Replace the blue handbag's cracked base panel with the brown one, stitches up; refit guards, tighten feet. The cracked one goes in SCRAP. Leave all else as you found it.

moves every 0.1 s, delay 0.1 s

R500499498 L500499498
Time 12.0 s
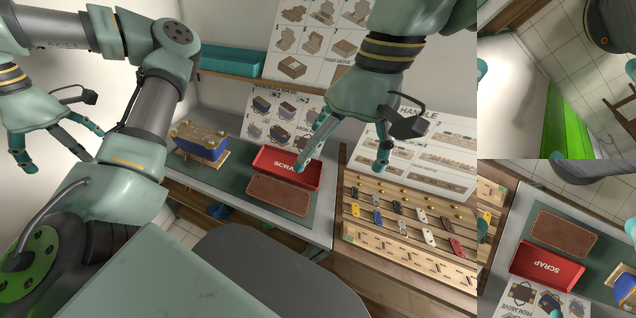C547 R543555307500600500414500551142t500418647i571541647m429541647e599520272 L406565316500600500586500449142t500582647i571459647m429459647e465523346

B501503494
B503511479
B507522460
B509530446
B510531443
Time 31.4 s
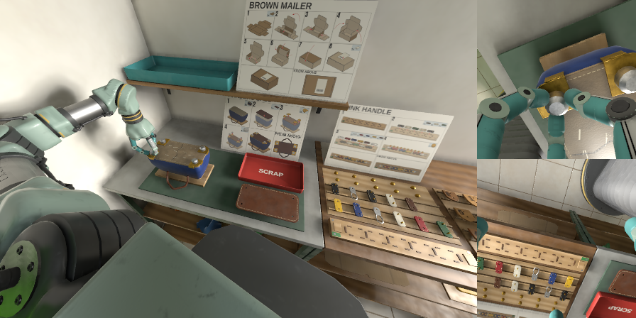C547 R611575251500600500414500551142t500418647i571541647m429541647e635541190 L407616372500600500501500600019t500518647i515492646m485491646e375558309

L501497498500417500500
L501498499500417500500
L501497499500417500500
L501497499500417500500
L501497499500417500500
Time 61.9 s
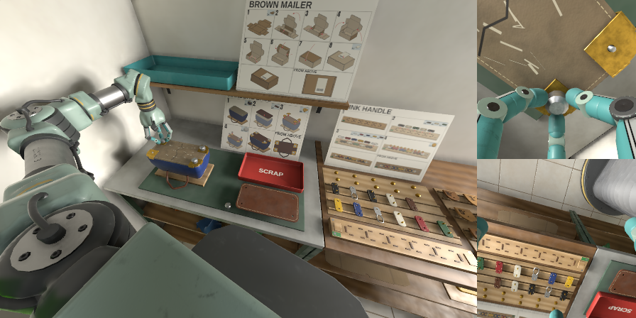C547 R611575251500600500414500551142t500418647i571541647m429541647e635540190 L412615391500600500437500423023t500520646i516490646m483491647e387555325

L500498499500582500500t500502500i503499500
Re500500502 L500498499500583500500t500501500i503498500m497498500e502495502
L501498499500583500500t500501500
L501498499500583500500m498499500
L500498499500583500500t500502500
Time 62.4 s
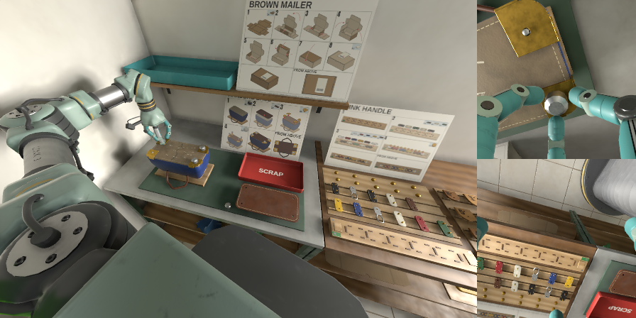C547 R611575251500600500414500551142t500418647i571541647m429541647e635540190 L412615391500600500402500522031t500523646i521488646m480488647e387554325

L500498498500583500500
L500499498500583500500i501500500
L500499498500583500500
L500499499500583500500
L500498499500583500500
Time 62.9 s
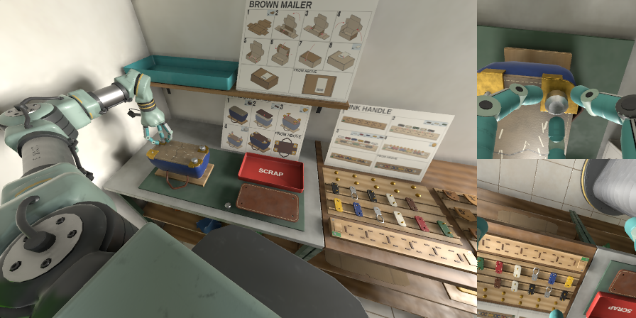C547 R611575251500600500414500551142t500418647i571541647m429541647e635540190 L412615391499600500477500597034t500525646i522488646m479488647e387554325

L500498499500584500500
L500498499500584500500
L500498498500583500500
L500498498500583499500
Re500500502 L500498499500583499500e501495501
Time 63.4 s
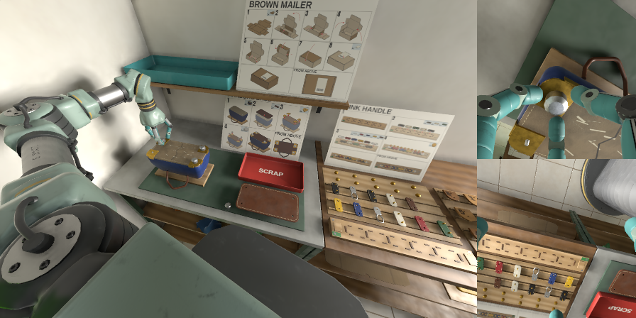C547 R611575251500600500414500551142t500418647i571541647m429541647e635540190 L412614391499600500585500553034t500525646i522488646m478488647e387553325

L500498499500583500500
L500498499500583500500t500497500i497501500m504502500
L500499499500583500500t500496500i496502500
L500500499500579500500t500496500m504502500
L500500499500558500500t500496500i496502500m505503500
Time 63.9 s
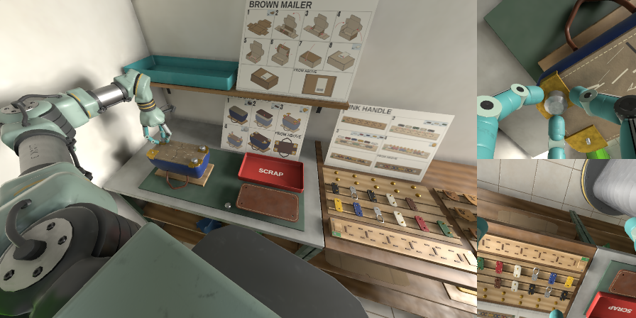C547 R611575251500600500414500551142t500418647i571541647m429541647e635540190 L412614391500600500590500456029t500523646i520489646m481489647e387552325

L500499499500534500500t500496500i496502500
Lt500496500i496502500m501500499
Lt500501500i499500500m502501499
Lt500496498i494504497m509504496
Lt500491496i489507494m514507494
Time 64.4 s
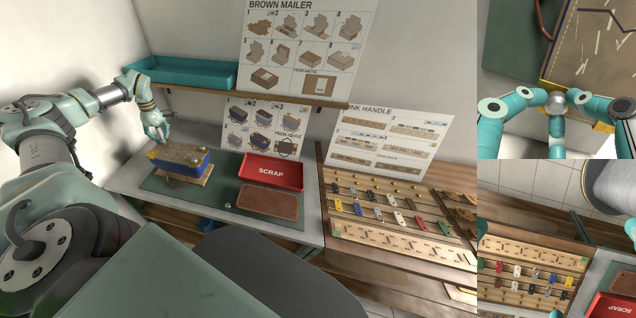C547 R611575251500600500414500551142t500418647i571541647m429541647e635540190 L412615391500600500557500418023t500519647i516490647m483490647e387552325

L500498498500486500500m513507494
L501498498500462500500
L501498498500439500500
L501498499501425500500m511507494
L501498499501420500500
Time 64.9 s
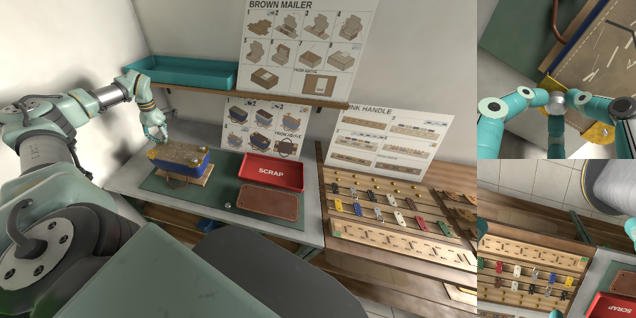C547 R611575251500600500414500551142t500418647i571541647m429541647e635540190 L412615391500600500584500446020t500518646i516491646m485491646e387552325

L501498499500418500500t500491496i488506494m513508493
L501498499500417500500t500490495i486507492m514509492
L500498499500416500500t500489494i485509491m516510491
L500498499500417500500e502500502
L500498499500417500500t500489495
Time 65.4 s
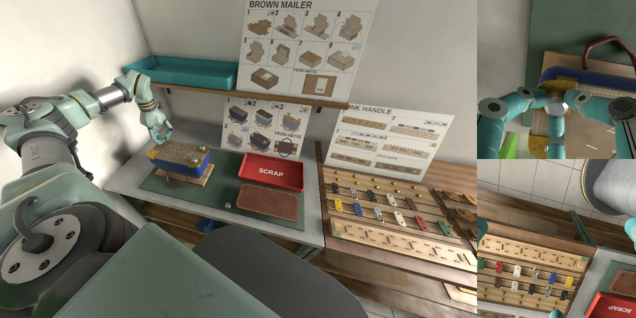C547 R611575251500600500414500551142t500418647i571541647m429541647e635540190 L412615391500600500580500561019t500518645i515491646m485491646e387554325

L501497499500417500500m515511491
L501498499500417501500
L501498499500417501500
L501498499500417501500
L500498499500416500500
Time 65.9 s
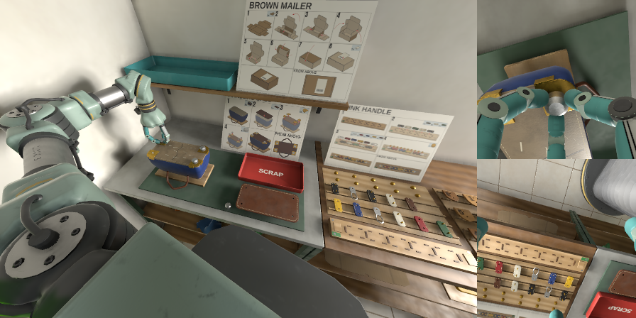C547 R611575251500600500414500551142t500418647i571541647m429541647e635540190 L412615391500600500491500600019t500518646i515491646m485491646e387554325

L500497499500416500500
Re500500500 L500498499500417500500e501499502
L500498499500417500500
L500498499500417500500
L500497499500417501500
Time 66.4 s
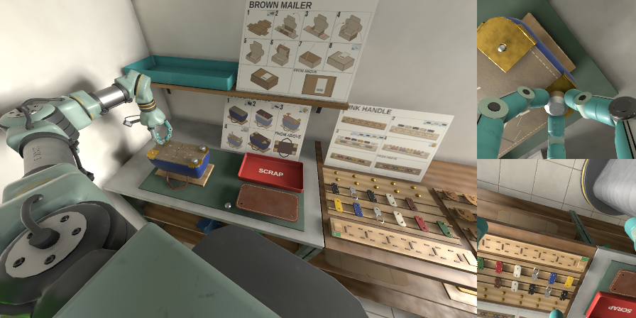C547 R611575251500600500414500551142t500418647i571541647m429541647e635540190 L412615391500600499406500535019t500518646i515491646m485491646e387554325

L500498499500417501500
L500498499500417500500
L500498498500417500500
L500498498500416500500
L500498498500443500500t500494497i492504496m507506496
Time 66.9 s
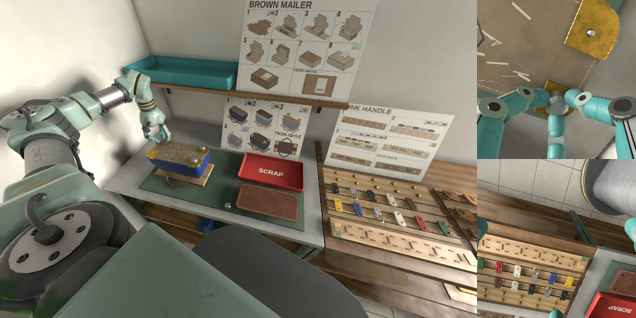C547 R611575251500600500414500551142t500418647i571541647m429541647e635540190 L412615391500600500436500423019t500518646i515492646m485491646e387555325

L500497498500491500500t500501500i500501500m501500500
L500497498500538500500t500502500i502499500m499499500
L500497498500568500500t500503500i503499500m498499500
L500498498500579500500t500503500i503499500m498498500
L501498499500582500500i503499500m498498500e501496502
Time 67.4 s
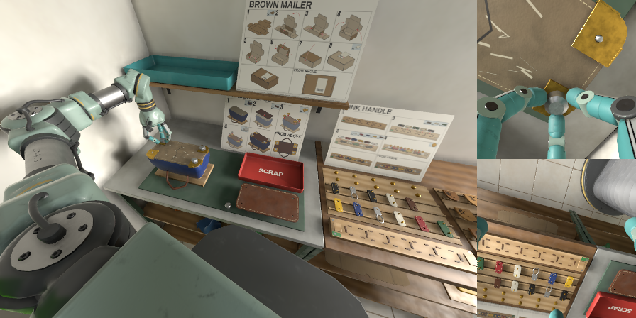C547 R611575251500600500414500551142t500418647i571541647m429541647e635540190 L412614391500600499415500447026t500522646i518490646m482490647e387555325

Re501503502 L501498499500583500500
L501498499500583500500t500501500m497498500
L500499499500583500500t500502500i501499500e501497501
L500498499500583500500i501499501
L500498499500583499500
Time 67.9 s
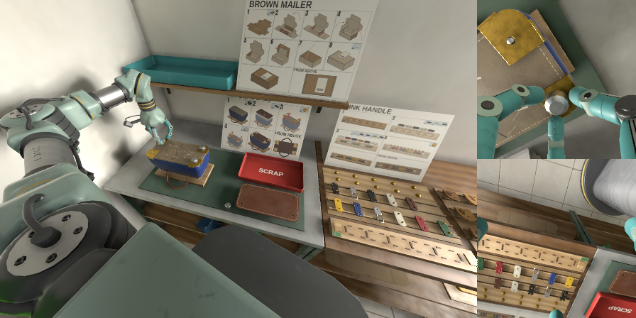C547 R611575251500600500414500551142t500418647i571541647m429541647e635540190 L412615391499600499410500543031t500524646i520489646m479488647e387555325

L500499498500583499500
L500499498500583500500i501499500
L500498499500583500500
L500498499501583500500
L500498499500583500500
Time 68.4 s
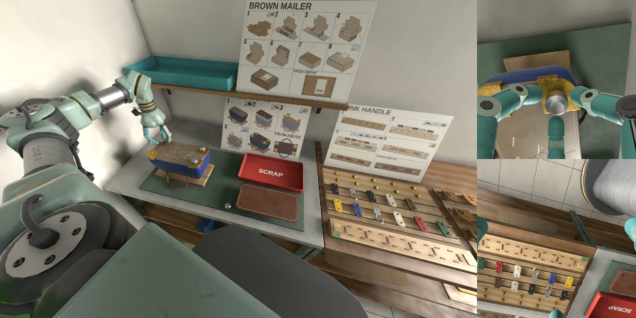C547 R611576251500600500414500551142t500418647i571541647m429541647e635541190 L412615391500600500500500600033t500525646i522488647m479487647e387554325

L500499498500583500500
L500498498500583500500
L500498499500583500500
L500498499500583499500
L500498499500583499500
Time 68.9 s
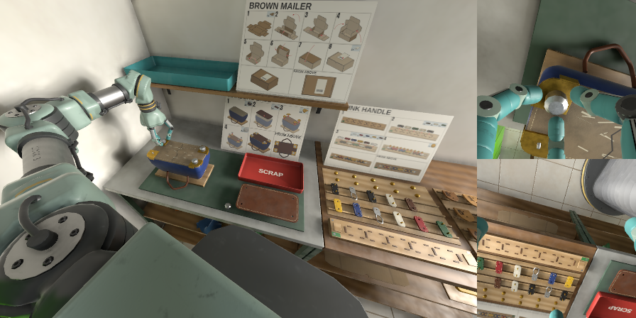C547 R611576251500600500414500551142t500418647i571541647m429541647e635541190 L412615391500600500594500533033t500525646i522487647m479487647e387554325

Re499500502 L500498499500583500500e502495502
L500499499500583500500t500496501i495503500m505503500
L500499499500584500500
L500499498500571500500t500496501i495503500m505503500
L500499499500546500500t500494500i495503500m505503500
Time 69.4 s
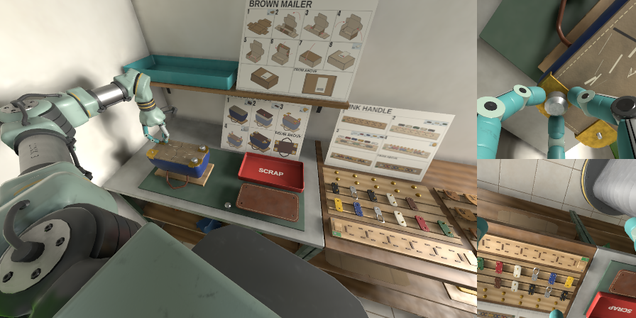C547 R611574251500600500414500551142t500418647i571541647m429541647e635539190 L412614391500600500572500430024t500521647i518490647m483490647e387551325

Lt500494500i495503500m501501500
L500499499500508500500t500498499i498501499m502501499
L500499499500502500500t500494497i493505496m509504496
Lt500490495i488508493m516508492
L500498499500496500500m515507492
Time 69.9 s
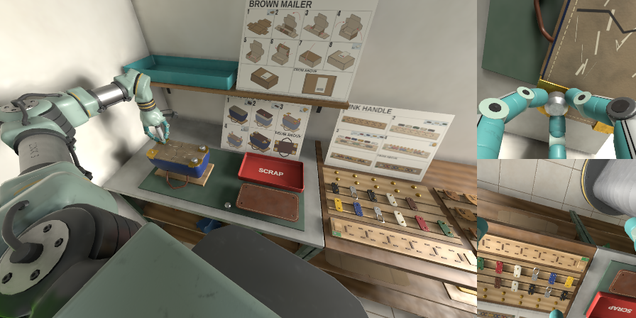C547 R611574251500600500414500551142t500418647i571541647m429541647e635539190 L412614391500600500557500418021t500518647i515491647m483491647e387551325

L500498499500475500500m514506493
L500498499500451500500
L500498499501430500500t500490495i487506493m514507493
L500497499501421500500t500491496i487505494m512508494
L500497499501418500500t500490495i486505493m512509493
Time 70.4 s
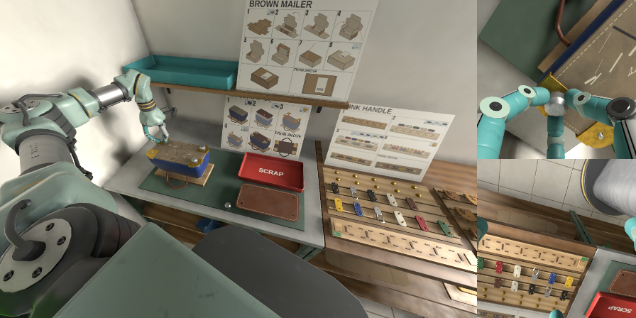C547 R611574251500600500414500551142t500418647i571541647m429541647e635539190 L412615391500600500589500455019t500517646i516493647m485490647e387552325

L500497499500417500500t500489495i484505492m514510492
L500497499500417500500t500488494i483506491m516511491
L500497498500417500500t500487494i482507491m517511490
L500497498500417500500e503499502
L500497498500417500500
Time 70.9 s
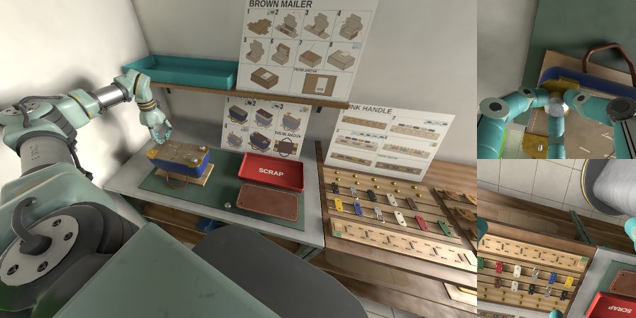C547 R611574251500600500414500551142t500418647i571541647m429541647e635539189 L412615391500600500572500569019t500517646i515492646m485491647e387553325

L500497498500416500500
L501497498500416501500
L501497498500416501500
L501497499500417500500
L501497498500417500500t500488494i482507490m516512490
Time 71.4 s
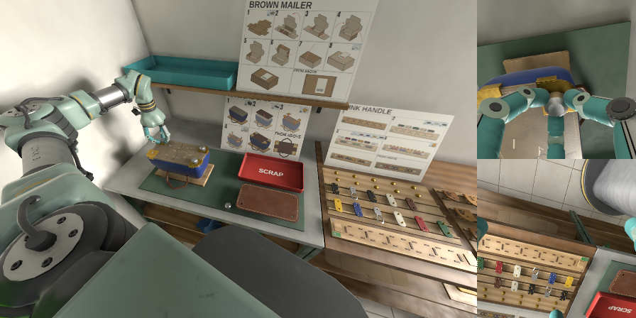C547 R611575251500600500414500551142t500418647i571541647m429541647e635540189 L412615391500600500479500598019t500517646i515492646m485491647e387554325

L501497498500417500500
L501497498500417500500
L501497499500417500500
L501497499500417500500e502500503
Re501503503 L501497499500417500500
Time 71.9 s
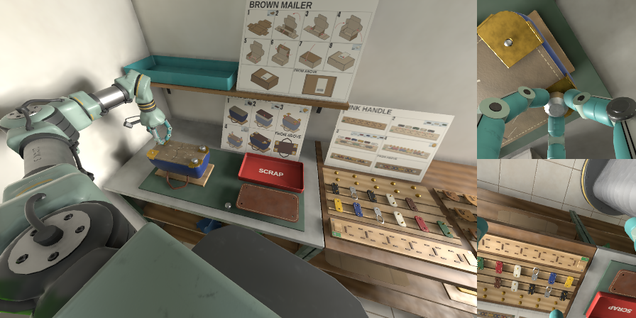C547 R611575251500600500414500551142t500418647i571541647m429541647e635540189 L412615391500600500401500513018t500517646i515492646m485491647e387555325

L501497499500417500500i482506491
L500497499500417500500
L500497499500417500500
L500497499500425500500t500491496i486505494m512509493e501499502
L500496499500466500500t500497499i495502498m504503498
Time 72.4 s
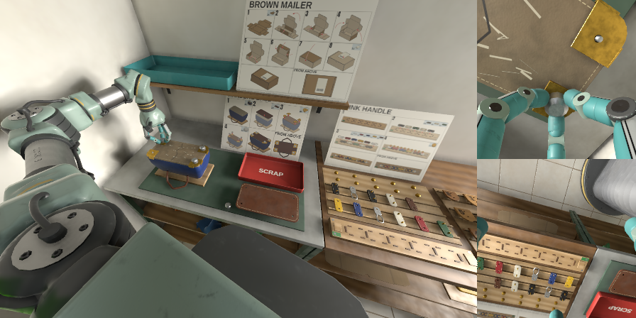C547 R611575251500600500414500551142t500418647i571541647m429541647e635540190 L412615391500600499436500423018t500517646i515492646m485491647e387555325

L500496499501515500500t500501500i501500500m499500500
L500496499501556500500t500502500i502499500m498499500
L500497499501575500500t500503499i502498499m498498499
L500498498500581500500t500503499i503498499m497498499
L500499498500583500500t500505500i504497500m496497500
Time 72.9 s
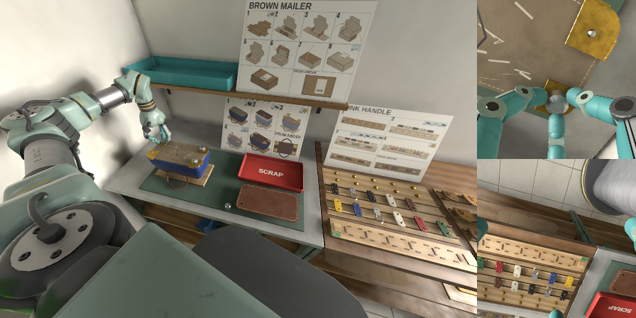C547 R611576251500600500414500551142t500418647i571541647m429541647e635541190 L412615391500600500415500447025t500521646i517490646m482490646e387555325

L500499498500583500500t500503500
L501499499500583500500
L500498499500583500500t500501500
L501498499500583500500
L500498499500583500500
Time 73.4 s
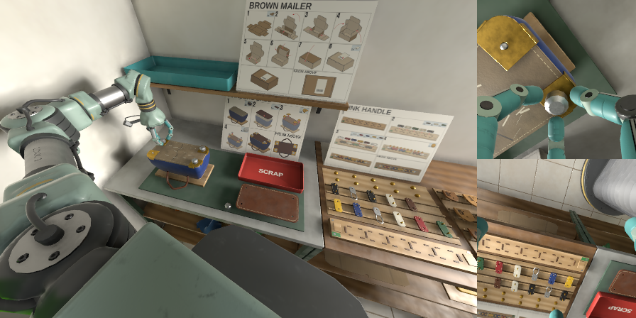C547 R611575251500600500414500551142t500418647i571541647m429541647e635541190 L412615391500600499415500553033t500525646i521488646m479488647e387555325

L500499498500583500500
Re500501502 L500499498501583500500e501495501
L500498498501583500500
L500498499501583500500
L500498499500583500500
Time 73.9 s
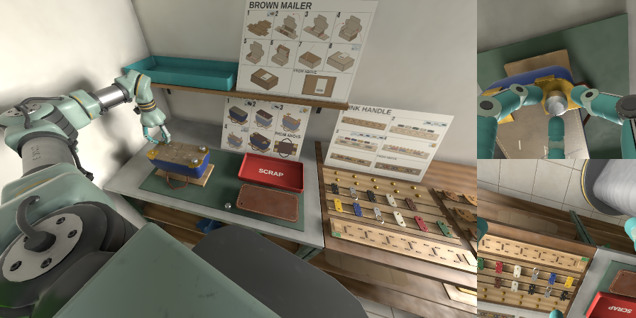C547 R611575251500600500414500551142t500418647i571541647m429541647e635541190 L412615391500600500511500599033t500525646i521488646m479488647e387554325

L500499499500583500500
L500498499500583500500
L500498499500583500500
L500498498500583500500
L500498498500583500500
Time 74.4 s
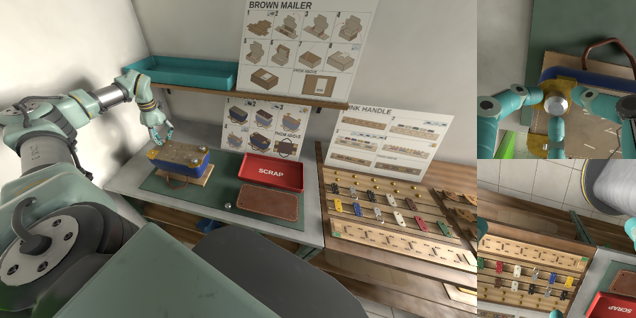C547 R611575251500600500414500551142t500418647i571541647m429541647e635540190 L412615391500600500594500533033t500525646i521488646m479488647e387553325

L500499498500583500500t500497500i497502500m504502500
L500499499500583500500t500496500i496502500m504503500
L500499499500579500500t500496500i496503500m505503500
L500499499500558500500t500496500i496503500m505503500
L500499499500534500500t500496500i496503500m505503500
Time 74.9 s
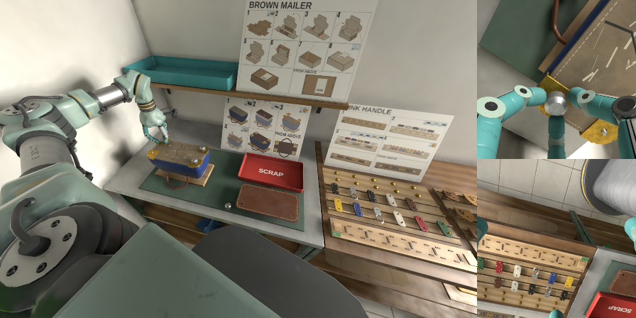C547 R611575251500600500414500551142t500418647i571541647m429541647e635541190 L412615391500600500572500430025t500521646i517490647m483490647e387553325

Lt500496500i496502500m501500499
Lt500500499i498501499m503501499
Lt500495498i493505496m509504496
Lt500492496i488508493m515507493
L500498498500487500500m514507493
L501498498500463500500i489507494
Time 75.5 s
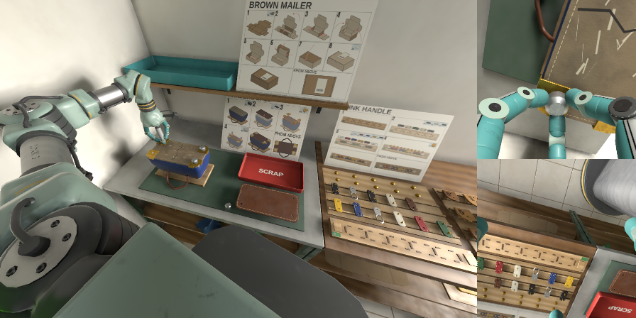C547 R611575251500600500414500551142t500418647i571541647m429541647e635541190 L412615391500600500557500418020t500518646i515491646m484492647e387553325

Re500500501 L501498498500439500500t500492497e502498502
L501498498500425500500m512508494
L501498499500419500500i488506493m512509493
L501498499501418500500t500490495i486507492m514510492
L501498499501417500500t500489495i484508492m515511491
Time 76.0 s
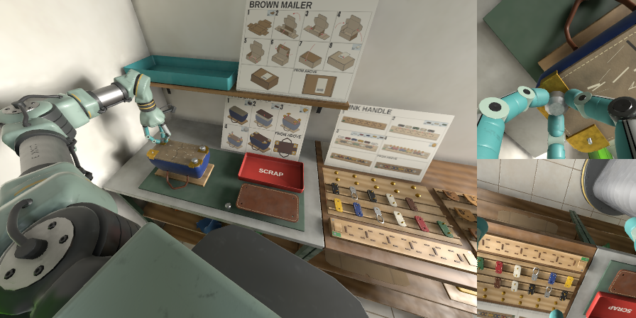C547 R611575251500600500414500551142t500418647i571541647m429541647e635540190 L412615391500600500597500475019t500518646i515492646m485491647e387552325

L501497499501417500500i484509491m516511490
L501497499500417500500t500489495
L500498499500417500500
L500498499500417500500
L500498499500417500500
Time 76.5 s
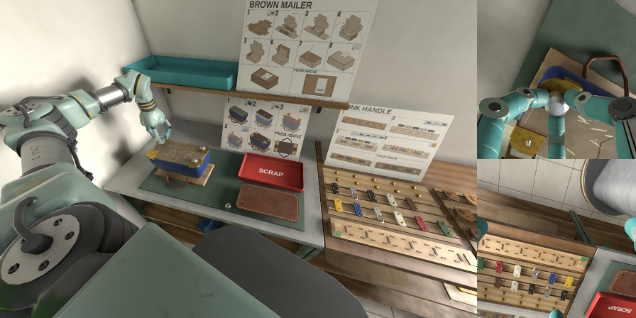C547 R611575251500600500414500551142t500418647i571541647m429541647e635540190 L412615391500600500564500577019t500518646i515492646m485491646e387553325

L500498499500416500500
L500498499500416501500
Re500500502 L500497499500416501500e502498502
L500498499500417501500
L500497499500417500500
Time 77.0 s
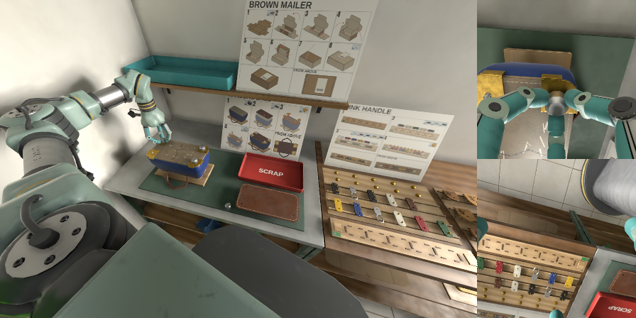C547 R611575251500600500414500551142t500418647i571541647m429541647e635540190 L412615391500600499448500586019t500518646i515492646m485491646e387554325

L500498499500417500500
L500498499500417500500
L500498499500417500500
L500498499500417501500
L500498498500417500500t500488494i484508492m515511491
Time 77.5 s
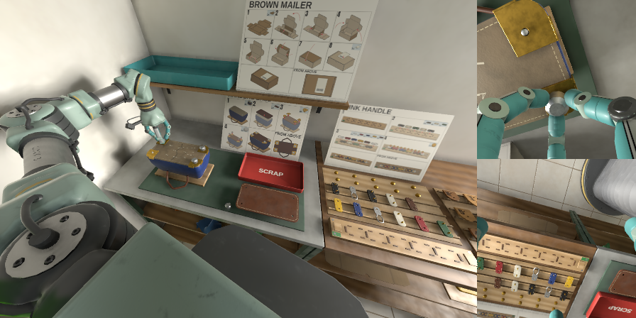C547 R611575251500600500414500551142t500418647i571541647m429541647e635540190 L412615391500600499400500502018t500518646i515492646m485492646e387554325

L500498498500417500500
L500498498500417500500
L500498498500430500500
L500496499500454500500
Li486510492
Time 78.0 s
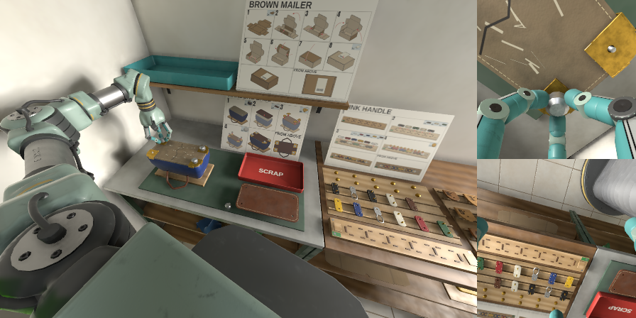C547 R611575251500600500414500551142t500418647i571541647m429541647e635540190 L412614391500600500460500408018t500518646i514491646m484492646e387556325

hold
L500497498500498500500
hold
hold
hold
